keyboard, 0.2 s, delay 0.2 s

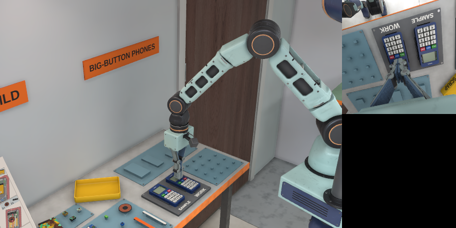R 29 854 1237, -1 100 -1, -62 -1 -78, 0. Base. Camera 898, 0 44 90, 100 0 0

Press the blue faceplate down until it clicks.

> d1 f9
